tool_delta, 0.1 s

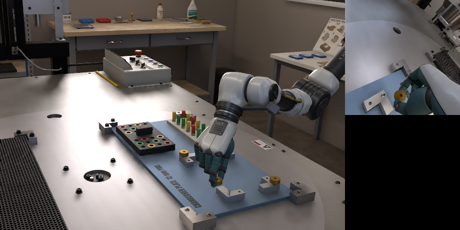R 122 472 906, 0 100 0, -52 -1 -85, 8, tips 15 31 124, 16 65 125, 7 43 66, -9 40 59, -21 39 53. Base. Camera 533, 1 33 94, 100 -4 0

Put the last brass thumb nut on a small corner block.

R527493504499501485492t501514496i502486496m500500498r500501498l500500499 B500500500
